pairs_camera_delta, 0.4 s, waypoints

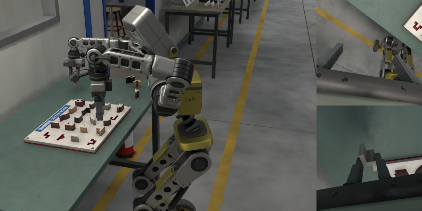R -477 -149 2230, -4 97 23, 98 9 -20, 27. L -206 15 1413, 1 91 42, -7 -42 90, 110. Base. Camera 907, -1 -91 -42

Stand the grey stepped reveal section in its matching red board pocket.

R: position x=-11 y=+61 z=-153 rotation rx=-0.1 ry=+1.2 rz=+0.5 grip=-27 | L: position x=+0 y=+0 z=+0
